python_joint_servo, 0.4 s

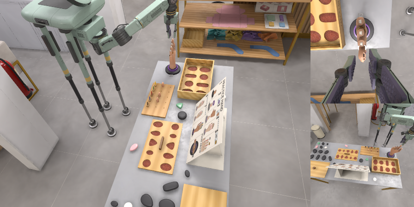R joints 25 122 -78 77 -60 107 141, 711 179 284, 0 0 -100, -99 -15 0, 24. Torso joints 610. Base. Camera 1274 -1027 1125, -36 55 -75, 89 44 -10
arm.servo_j([0.442, 2.128, -1.353, 1.343, -1.056, 1.873, 2.461])
arm.gripper.move(0.024)
torso.move(0.610)
base.move(0.000, 0.000, 0.000)

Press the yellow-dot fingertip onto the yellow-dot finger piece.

arm.servo_j([0.591, 2.095, -1.318, 1.419, -1.073, 1.863, 2.355])
arm.gripper.move(0.030)
